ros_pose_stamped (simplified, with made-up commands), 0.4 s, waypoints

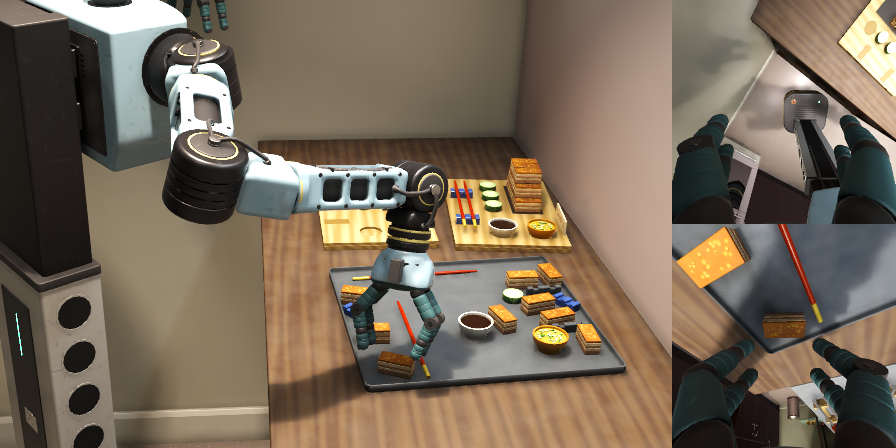R 143 -578 63, -30 -17 -94, 50 -87 0, 60, tips 19 -38 131, 19 38 131, -19 38 131, -19 -38 131. L 348 218 336, 0 0 -100, 0 -100 0, 112, tips 19 66 131, 19 -66 131, -19 -66 131, -19 66 131. Base. Camera -676 -1403 789, 59 69 -43, 76 -65 2
right_pose: {position: {x: 0.1425, y: -0.5775, z: 0.0626}, orientation: {x: 0.952, y: 0.252, z: -0.168, w: 0.045}}
right_gripper: {position: 0.0596}
right_thumb: {thumb_x: 0.0186, thumb_y: -0.0382, thumb_z: 0.1313}
right_index: {index_x: 0.0186, index_y: 0.0375, index_z: 0.1309}
right_middle: {middle_x: -0.0186, middle_y: 0.0378, middle_z: 0.1309}
right_ring: {ring_x: -0.0186, ring_y: -0.0380, ring_z: 0.1313}
left_pose: {position: {x: 0.3485, y: 0.2177, z: 0.3356}, orientation: {x: -1.000, y: -0.001, z: 0.001, w: 0.000}}
left_gripper: {position: 0.1117}
left_thumb: {thumb_x: 0.0186, thumb_y: 0.0661, thumb_z: 0.1310}
left_index: {index_x: 0.0186, index_y: -0.0661, index_z: 0.1310}
left_middle: {middle_x: -0.0186, middle_y: -0.0661, middle_z: 0.1310}
left_ring: {ring_x: -0.0186, ring_y: 0.0662, ring_z: 0.1310}
base: {forward: 0.0000, left: 0.0000, turn_left: 0.000}

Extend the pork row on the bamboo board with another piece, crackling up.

right_pose: {position: {x: 0.1444, y: -0.5779, z: 0.0459}, orientation: {x: 0.952, y: 0.252, z: -0.168, w: 0.045}}
right_gripper: {position: 0.0598}
right_thumb: {thumb_x: 0.0186, thumb_y: -0.0384, thumb_z: 0.1313}
right_middle: {middle_x: -0.0186, middle_y: 0.0370, middle_z: 0.1312}
right_ring: {ring_x: -0.0186, ring_y: -0.0383, ring_z: 0.1313}
left_pose: {position: {x: 0.3484, y: 0.2178, z: 0.3356}, orientation: {x: -1.000, y: -0.001, z: 0.000, w: 0.000}}
base: {forward: 0.0000, left: 0.0001, turn_left: 0.000}
